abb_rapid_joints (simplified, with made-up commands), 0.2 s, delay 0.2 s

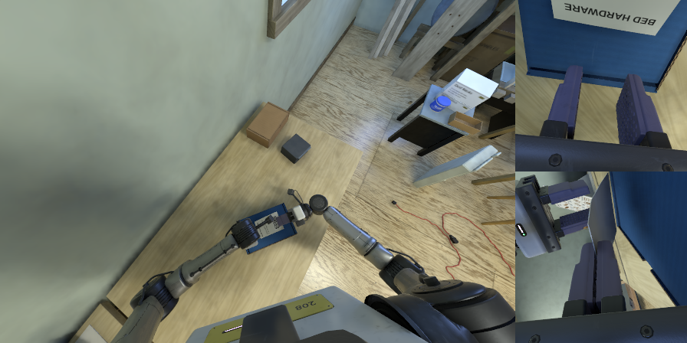R joints -13 30 -24 98 102 -68 -11, 256 -122 146, -11 96 -26, 2 -26 -97, 0. L joints 11 18 -68 114 18 -100 -12, 237 20 136, 0 0 -100, -99 -11 0, 32. Torso joints 538. Base. Camera 214 -14 901, 35 -9 -93, -25 -97 0
T_ROB_R: MoveAbsJ [-12.8,30.2,-23.9,98.4,102.0,-67.7,-11.1], v10, fine, tool0;
T_ROB_R: g_MoveTo 0.2;
T_ROB_L: MoveAbsJ [11.4,18.4,-67.9,113.6,17.7,-100.3,-12.3], v10, fine, tool0;
T_ROB_L: g_MoveTo 32.5;
Set_torso [537.6];
Set_base [0.0,0.0,0.0];

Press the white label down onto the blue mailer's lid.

T_ROB_R: MoveAbsJ [-11.4,28.4,-24.7,90.9,101.5,-68.5,-16.6], v150, fine, tool0;
T_ROB_R: g_MoveTo 0.4;
T_ROB_L: MoveAbsJ [12.5,10.3,-70.1,101.8,15.3,-96.2,-12.2], v300, fine, tool0;
Set_base [-0.1,0.1,0.0];
